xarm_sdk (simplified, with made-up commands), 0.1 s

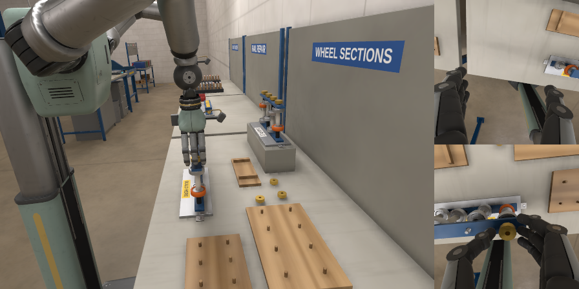R 384 -170 178, 1 0 -100, -11 -99 0, 36, tips 0 -28 145, 23 26 146, 0 26 146, -23 26 146. L 425 331 301, 0 0 -100, 0 -100 0, 126, tips 0 76 145, 23 -74 147, 0 -74 147, -23 -74 147. Base. Camera 332 -915 488, 15 93 -35, 98 -17 -5
right.set_servo_cartesian([384.1, -169.7, 177.6, 179.9, -0.7, -6.5])
right.set_gripper_position(240)
right.move_thumb(0.0, -27.5, 144.8)
right.move_index(23.0, 25.7, 146.3)
right.move_middle(0.0, 25.7, 146.4)
right.move_ring(-23.0, 25.7, 146.4)
left.set_servo_cartesian([424.8, 330.9, 301.4, -179.9, -0.3, 0.1])
left.set_gripper_position(850)
left.move_thumb(0.0, 75.7, 144.9)
left.move_index(23.0, -74.0, 146.6)
left.move_middle(0.0, -74.0, 146.6)
left.move_ring(-23.0, -74.0, 146.6)
base.move(0.0, 0.0, 0.0)

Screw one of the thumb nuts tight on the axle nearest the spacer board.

right.set_servo_cartesian([383.2, -169.7, 178.0, 179.6, -0.6, 20.9])
right.move_thumb(0.0, -27.7, 144.8)
right.move_index(23.0, 25.8, 146.3)
right.move_middle(0.0, 25.6, 146.4)
right.move_ring(-23.0, 25.8, 146.4)
left.set_servo_cartesian([424.7, 330.8, 301.4, -179.9, -0.2, 0.1])
base.move(-0.1, 0.1, 0.0)
